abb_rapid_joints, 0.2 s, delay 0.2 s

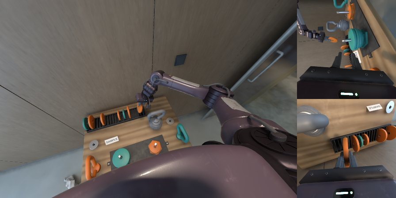R joints 55 37 -67 88 -69 -22 133, 532 -94 215, 19 29 -94, 7 95 31, 14. L joints -22 63 -77 89 58 41 124, 191 227 122, 70 -69 -20, -3 25 -97, 30. Torso joints 925. Base. Camera 126 -21 822, 57 -19 -80, -31 -95 0
T_ROB_R: MoveAbsJ [55.5,36.7,-66.7,88.3,-68.6,-21.7,132.6], vmax, fine, tool0;
T_ROB_R: g_MoveTo 13.9;
T_ROB_L: MoveAbsJ [-21.6,63.0,-76.6,89.1,58.2,40.8,124.4], vmax, fine, tool0;
T_ROB_L: g_MoveTo 29.6;
Set_torso [925.1];
Set_base [0.0,0.0,0.0];

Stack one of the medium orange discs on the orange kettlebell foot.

T_ROB_R: MoveAbsJ [40.8,54.8,-60.5,113.5,-50.3,-18.2,135.9], vmax, fine, tool0;
T_ROB_R: g_MoveTo 0.0;
T_ROB_L: MoveAbsJ [-15.2,86.2,-76.5,113.6,45.0,23.5,112.7], vmax, fine, tool0;
Set_base [0.2,-0.2,0.0];
